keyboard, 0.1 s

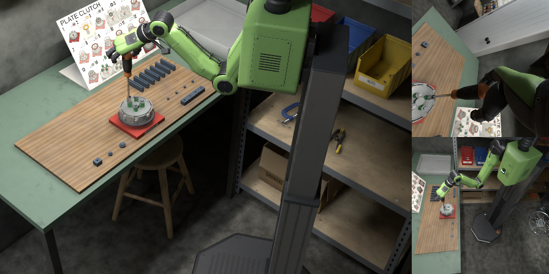R -239 1156 1611, -22 82 53, -92 0 -38, 54, tips 15 12 124, 24 81 126, 6 82 125, -10 40 66. Base. Camera 2317, 3 69 73, 100 -4 0

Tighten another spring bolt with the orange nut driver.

> d2 s6 k1 x6 thumb 0 6 -1 index -1 -3 0 middle 0 -2 -1
